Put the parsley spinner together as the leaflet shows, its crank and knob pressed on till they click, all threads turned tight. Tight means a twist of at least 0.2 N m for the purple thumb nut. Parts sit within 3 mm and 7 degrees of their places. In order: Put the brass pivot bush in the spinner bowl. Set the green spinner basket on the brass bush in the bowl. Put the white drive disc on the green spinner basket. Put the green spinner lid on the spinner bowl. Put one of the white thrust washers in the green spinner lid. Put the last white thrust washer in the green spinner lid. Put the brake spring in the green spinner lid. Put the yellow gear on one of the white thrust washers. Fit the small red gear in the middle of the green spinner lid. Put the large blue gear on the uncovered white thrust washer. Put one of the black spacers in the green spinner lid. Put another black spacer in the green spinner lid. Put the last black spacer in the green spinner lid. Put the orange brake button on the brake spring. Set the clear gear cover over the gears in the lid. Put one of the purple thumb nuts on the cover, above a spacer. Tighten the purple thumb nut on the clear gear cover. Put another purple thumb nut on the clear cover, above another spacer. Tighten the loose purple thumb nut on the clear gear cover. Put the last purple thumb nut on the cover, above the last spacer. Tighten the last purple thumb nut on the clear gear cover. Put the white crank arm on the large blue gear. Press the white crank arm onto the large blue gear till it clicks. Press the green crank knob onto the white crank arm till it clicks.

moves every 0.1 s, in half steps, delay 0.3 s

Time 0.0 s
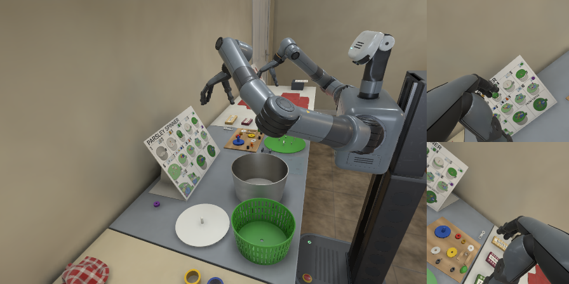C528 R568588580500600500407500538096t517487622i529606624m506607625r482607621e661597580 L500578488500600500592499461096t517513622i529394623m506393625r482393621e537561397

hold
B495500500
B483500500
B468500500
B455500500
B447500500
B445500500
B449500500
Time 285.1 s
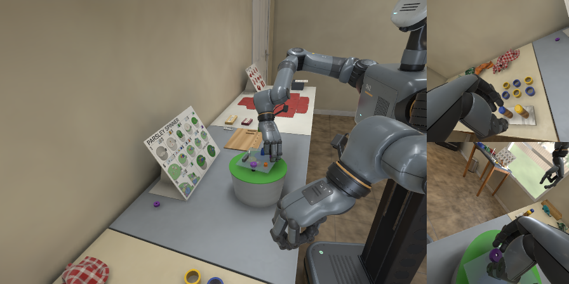C528 R549623445500600500511500401030t516524624i526570624m506570624r487540566e593551538 L532594326501600501599499512023t516473624i525433625m506433625r487460566e643544318

R500500500502400501500e465516415
R502500501502414501500
R501500503504432502500
R499500502504462502500
hold
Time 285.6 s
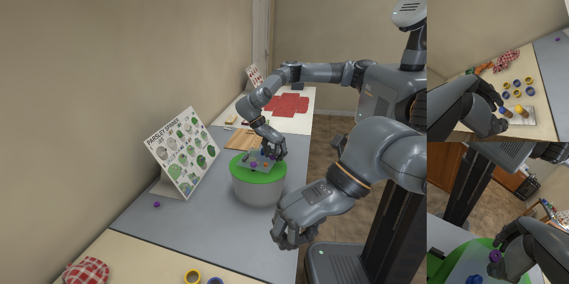C528 R549623445500600499586500448030t516524624i526570624m506570624r487540566e583560520 L532594326501600501599499512023t516473624i525433625m506433625r487460566e643544318

R498500504
hold
hold
hold
R501500498
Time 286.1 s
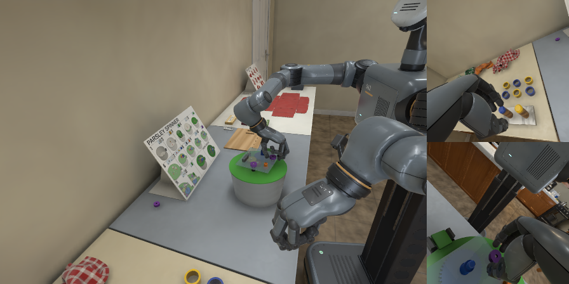C528 R549623445499600500598501478030t516524624i526570624m506570624r487540566e581561512 L532594326501600501599499512023t516473624i525433625m506433625r487460566e643544318

Rt500503500i500498500m500498500
Rt500505500i500496500m500495500
Rt500505500
Rt500501500i500496500m500495500
Rt500499500i500496500m500496500
Rt501503499i500501500m500499500
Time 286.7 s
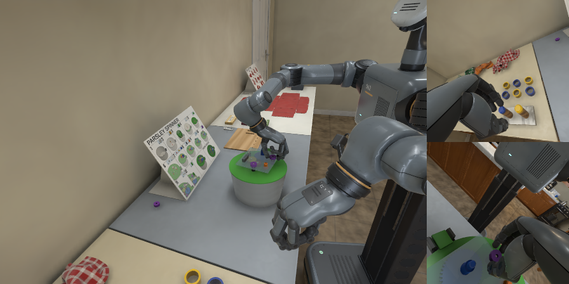C528 R549623445499600500598501478024t516526624i525567624m506567624r487540566e581561512 L532594326501600501599499512023t516473624i525433625m506433625r487460566e643544318

Rt501510498i500499500m500498499r500500498
Rt502517495i500495498m500495497r500500497
R500500500501504498500t502518495i499493498m500493497r500500497
R503500499501526498500t501517495i499492498m500491496r500500497e505496518
R503500499500552500500r500500497
R503500499499578502500r500500497e519486565
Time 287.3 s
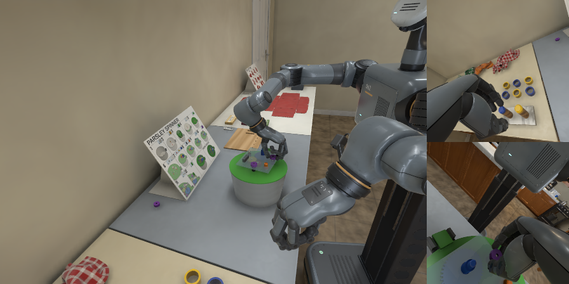C528 R549623445499600500598501478018t517529623i525564624m506564624r487540565e581561512 L532594326501600501599499512023t516473624i525433625m506433625r487460566e643544318

R502500501499594502500t502517495r500500497
R500500500500602500500t502518495m500490497e538476582
R498500499498602499500t503519494m500490496r500501497
R497500501497596501500e543456562
R497500501499588502500
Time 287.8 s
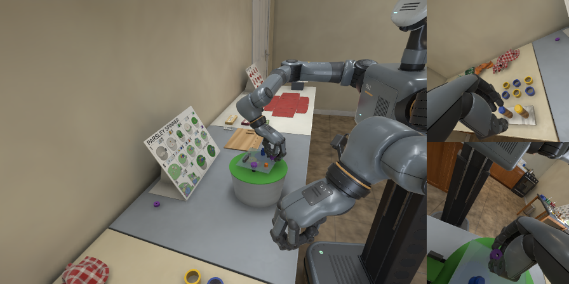C528 R549624445499600501571501430017t516530623i525563624m506564624r487540560e585559524 L532594326501600501599499512023t516473624i525433625m506433625r487460566e643544318

R497500501499576502500i499492497r500501499
R497500501499566502500e526438511
R497500501500556500500
R496500500500550500500
R496500500499546502500
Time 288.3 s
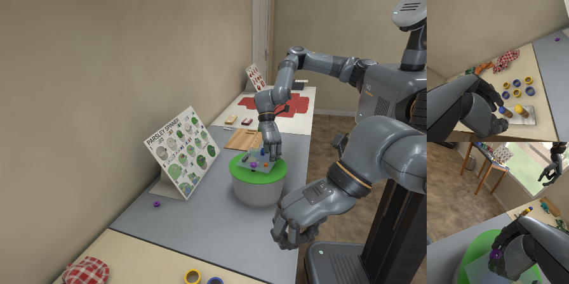C528 R549623445500600500494500400016t517530623i525563624m506564624r487541557e595547539 L532594326501600501599499512023t516473624i525433625m506433625r487460566e643544318

R497500501499546502500
R497500501498554499500
R497500501498562499500
R496500500499574502500
R496500500499584502500
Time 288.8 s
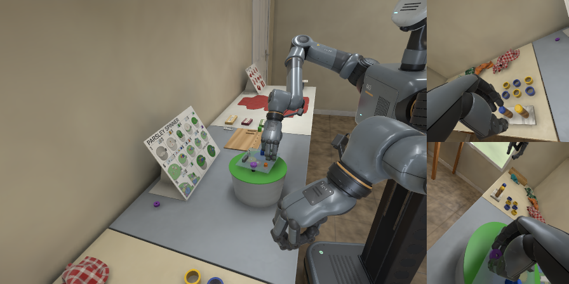C528 R550623445501600500450501414016t517530623i525563624m506563624r487542557e598537539 L532594326501600501599499512023t516473624i525433625m506433625r487460566e643544318

R495498502499594502500e468522464
R495500502500600500500
R495500502500602500500t500519494r500501500e454508430 L497500501
R497500503500602500500
R496498505502588501500
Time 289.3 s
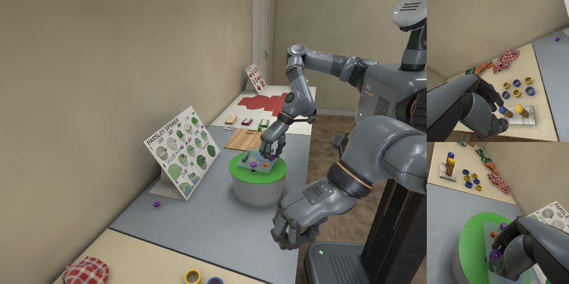C528 R550624445502600499405501468016t518530623i525563624m506563624r487542557e594547537 L532594326501600501599499512023t516473624i525433625m506433625r487460566e643544318

R498500505503566499500t501515496i500495499m500493498e476506441
R498500504503536499500t501505499i500499500m500498499
Rt501500500i500501500m500501500
R498500504500502500500t501499500i500502500
Rt501499500i500503500m500502500
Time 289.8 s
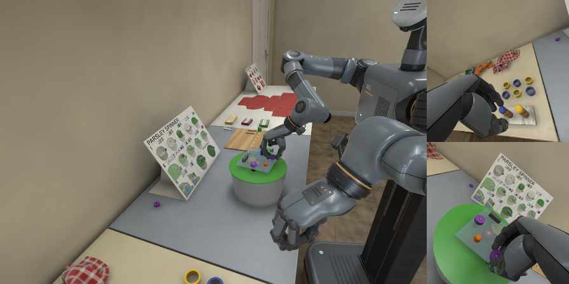C528 R549624445501600499413501549017t516529623i525562624m506563624r486543557e584550520 L532594326501600501599499512023t516473624i525433625m506433625r487460566e643544318

Rt500499499i500503500m500503500
R501500498t500498499i500503500m500504500
hold
hold
Ri500502500m500501500r500498504
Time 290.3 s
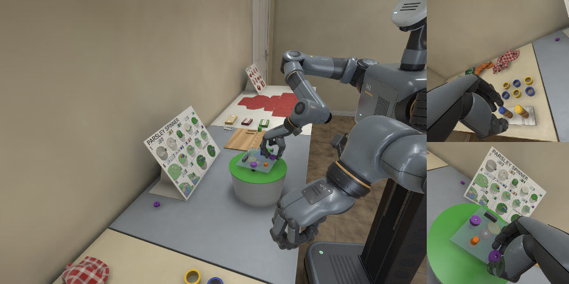C528 R549624445500600499416501554024t517525624i525565624m506566624r486543557e584550519 L532594326501600501599499512023t516473624i525433625m506433625r487460566e643544318

Rm500501500r500497506
Rt500499501i500502501r500498507
Rr500499506 L501500498
Rm500501500r500500504
hold
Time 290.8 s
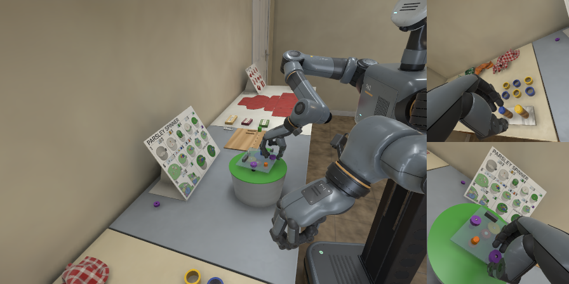C528 R549623445501600499416501554028t516524623i525568624m506569624r487541560e584550518 L532594326501600501599499512023t516473624i525433625m506433625r487460566e643544318

hold
Ri500501500e499528508
R499500502e498560514
Re499572517
Re502572510 Le502496501
Re505572509
